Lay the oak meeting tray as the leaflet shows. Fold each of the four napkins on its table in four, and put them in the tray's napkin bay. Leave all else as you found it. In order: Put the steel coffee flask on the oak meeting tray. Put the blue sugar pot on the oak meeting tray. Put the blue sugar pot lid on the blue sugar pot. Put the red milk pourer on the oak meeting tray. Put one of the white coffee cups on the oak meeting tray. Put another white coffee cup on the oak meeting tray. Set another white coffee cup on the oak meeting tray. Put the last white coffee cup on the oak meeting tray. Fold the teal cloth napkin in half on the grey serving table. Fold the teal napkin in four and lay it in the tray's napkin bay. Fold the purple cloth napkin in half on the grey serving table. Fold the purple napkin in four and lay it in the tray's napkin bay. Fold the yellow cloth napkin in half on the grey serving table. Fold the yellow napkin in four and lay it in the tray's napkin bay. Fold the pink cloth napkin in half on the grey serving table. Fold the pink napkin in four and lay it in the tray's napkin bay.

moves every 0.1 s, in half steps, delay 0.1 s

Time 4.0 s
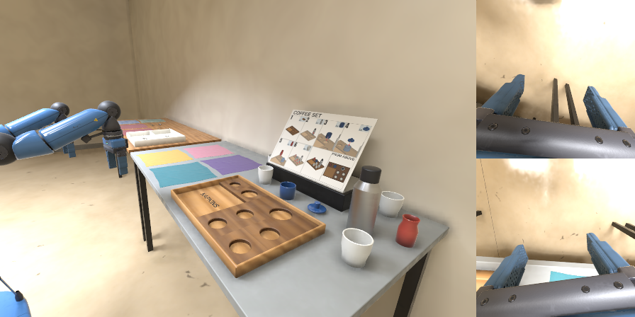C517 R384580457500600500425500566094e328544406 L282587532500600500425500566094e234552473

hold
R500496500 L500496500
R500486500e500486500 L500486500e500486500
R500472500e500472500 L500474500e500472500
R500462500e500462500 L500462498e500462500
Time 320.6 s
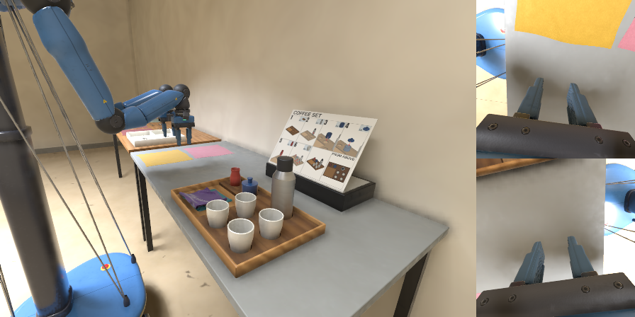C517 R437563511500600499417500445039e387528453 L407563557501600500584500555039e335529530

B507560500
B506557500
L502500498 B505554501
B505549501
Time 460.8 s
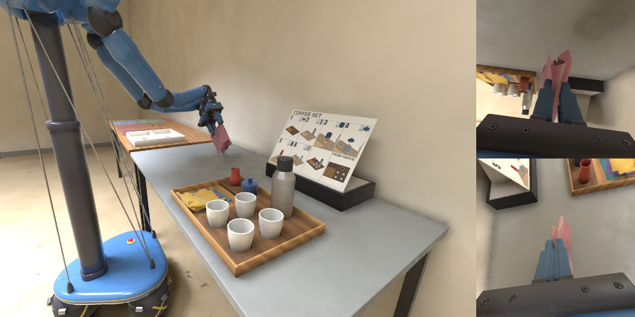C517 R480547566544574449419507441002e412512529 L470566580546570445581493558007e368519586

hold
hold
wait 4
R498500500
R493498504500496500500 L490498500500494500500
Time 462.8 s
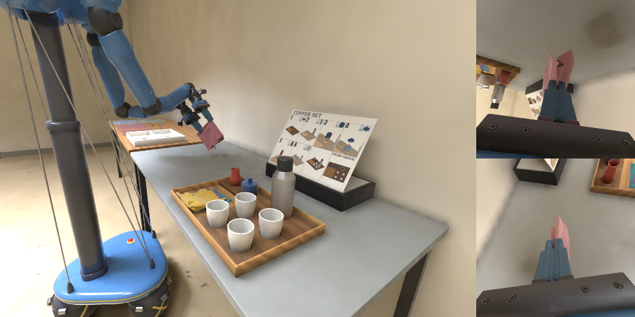C517 R464544574560573468450503413002e399520522 L449563583564569466551496586002e338531576

R473494516498478500500 L465496501498478500500
R472494514498478500500 L468496503498478500500
R474494514498480500500 L468496503498480500500
R476494513498482500500 L472496502498482500500
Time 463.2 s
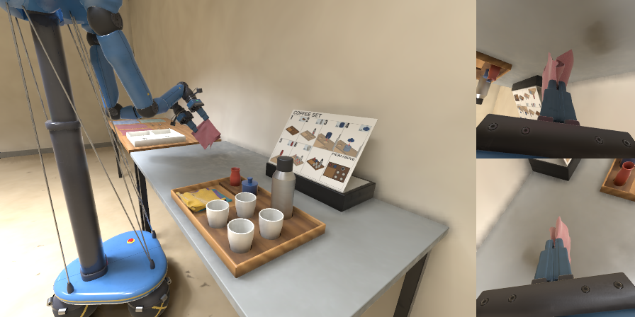C517 R457543578564573478467501406002e394523519 L440561584569569476534498594002e325533572

R478496511498484500500 L474498502498484500500
R482496510500486500500 L478498501500486500500
R486496509500488498500 L484496501500488500500
R493498504498492498500 L490498500
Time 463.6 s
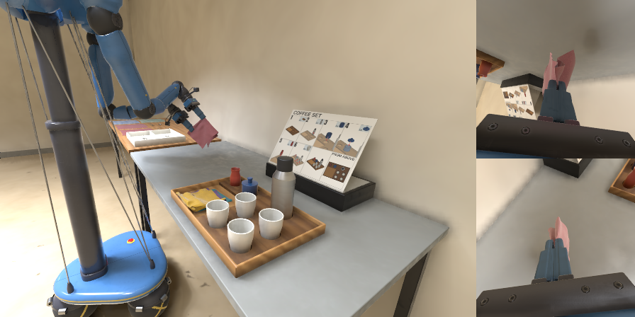C517 R453542581566573484476501403002e392524518 L436561584571568483524499597002e320533570

hold
hold
hold
L500500500500498500500
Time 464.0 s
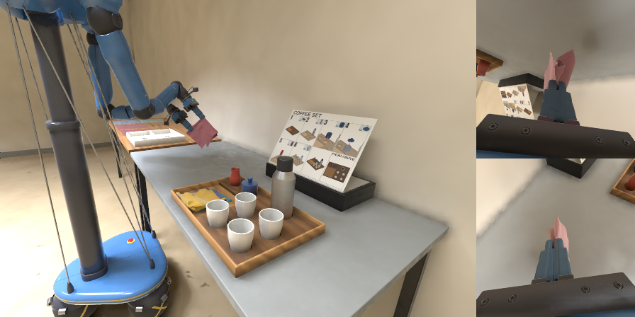C517 R453542581567573485479500402002e392524517 L435561584571569484523499597002e318533569

R498498500
hold
B500499500
B498496500
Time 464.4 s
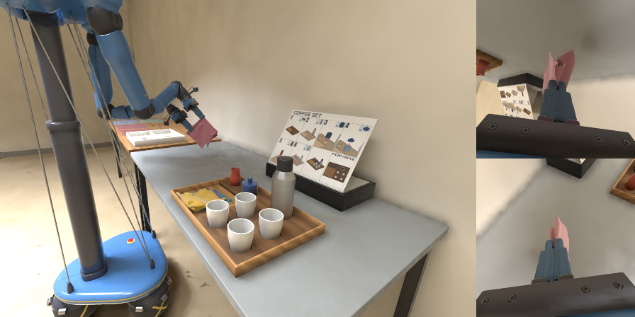C517 R452542581567573485479500402002e392524517 L435561584571568484522499598002e318533569

R502500500 B496491500
B494486500
B491480500
B489475500
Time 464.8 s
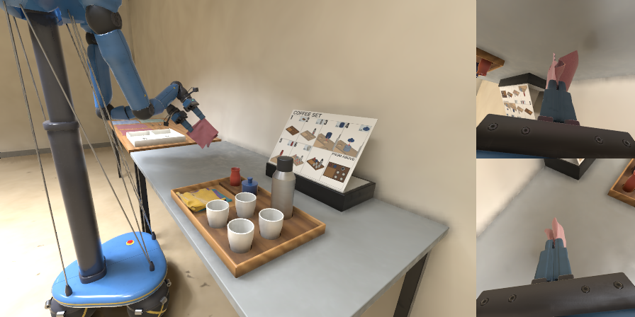C517 R453542577567573485478499402002e392524513 L436561580571568484522500598002e319533565

B487471500
B485467500
B483463500
B482460500
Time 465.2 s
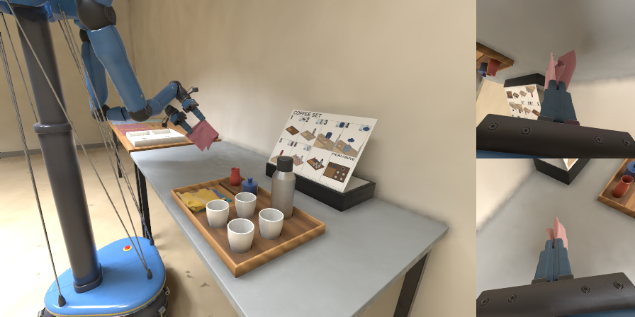C517 R455542561567573485478500402002e394524500 L438561565571568484522499598002e321533552

B481457500
B480455499
L500500498 B479453499
B478451500
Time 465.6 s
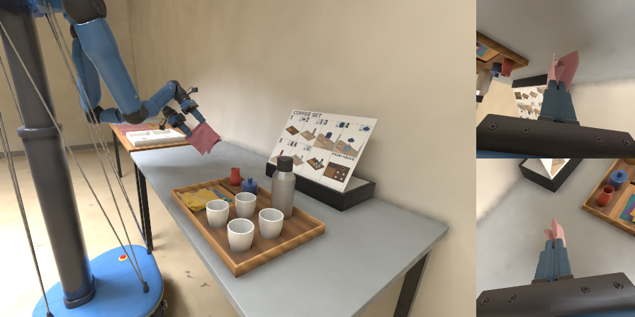C517 R459542540567573485478500402002e397524479 L441561543571568484522499598002e324533531

B478450500
B478450500
B478451500
B478452500
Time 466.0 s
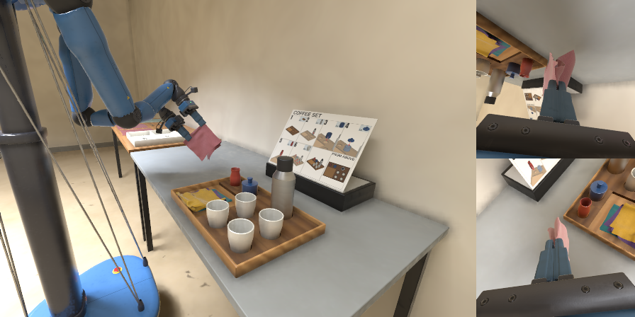C517 R463542513567573485478500402002e402524449 L445561516571568484522499598002e328533501

B479453500
B480455500
B481457500
B483461499
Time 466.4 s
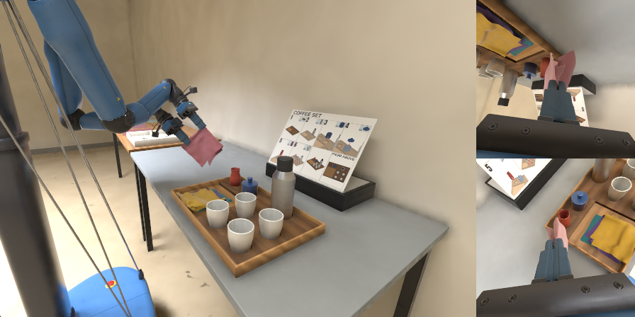C517 R466542491567573485478500402002e405524427 L449561494571568484522499598002e331533480

B484464499
R500500502500500500500 B486468500
B487472500
B490477500
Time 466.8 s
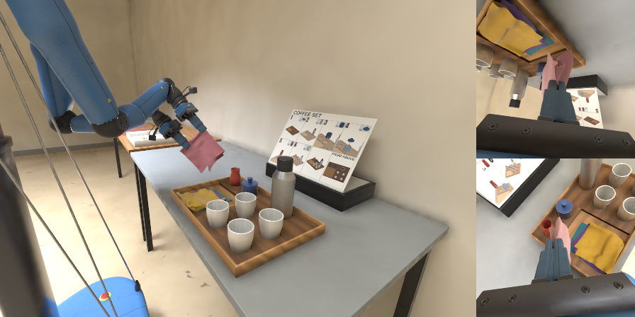C517 R468542476567573485478500402002e407524415 L451561480571569484522499597002e334533467

B492482500
B494487500
B496491500
hold
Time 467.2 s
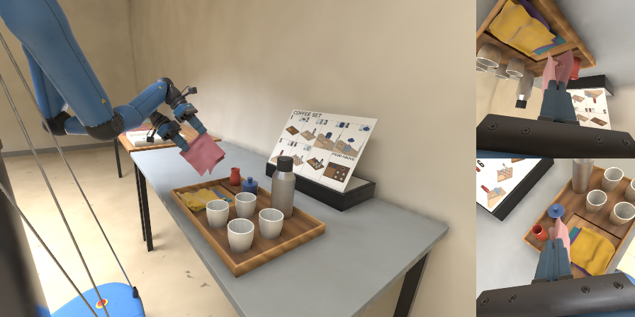C517 R470542468567573485478500402002e408524404 L452561471571569484522499597002e335533457

hold
hold
R505500505 L509500506
R513502505500498500500 L518500506500498500500
